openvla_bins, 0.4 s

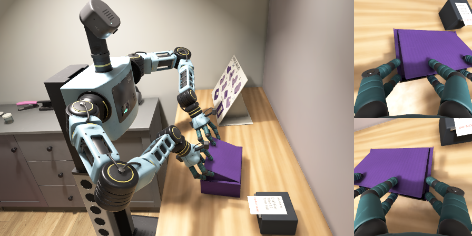R 115 192 1005, 64 57 51, -5 70 -71, 54, tips 19 -37 131, 19 33 132, -19 34 131, -19 -42 131. L 156 103 1149, 51 86 4, -40 28 -88, 54, tips 19 38 131, 19 -32 131, -19 -34 131, -19 40 131. Base. Camera 1643, -9 -86 -51

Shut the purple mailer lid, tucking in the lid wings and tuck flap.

122 135 133 110 117 179 138 128 127 128 128 131 128 128 129 128 128 129 128 122 134 134 166 96 150 138 128 129 128 128 125 128 128 127 128 128 128 128 128 128 128
